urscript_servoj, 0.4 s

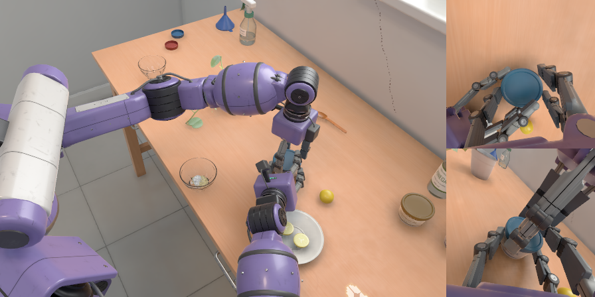R joints 76 69 -36 114 -139 30 12, 747 -57 44, 72 60 -34, 69 -64 33, 64. L joints 125 29 -52 52 71 -106 -22, 760 -49 62, 0 0 -100, 93 36 0, 75. Torso joints 191. Camera 269 -508 818, 35 57 -74, 85 -52 0
servoj([1.3191, 1.2006, -0.6339, 1.9838, -2.4180, 0.5318, 0.2034]) # right
rq_move(127) # right
servoj([2.1836, 0.5003, -0.9000, 0.9030, 1.2448, -1.8557, -0.3869]) # left
rq_move(105) # left
set_torso([0.191])

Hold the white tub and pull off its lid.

servoj([1.3187, 1.1995, -0.6350, 1.9827, -2.4194, 0.5325, 0.2029]) # right
rq_move(137) # right
servoj([2.1931, 0.4990, -0.8968, 0.8949, 1.2473, -1.8632, -0.3905]) # left
rq_move(116) # left
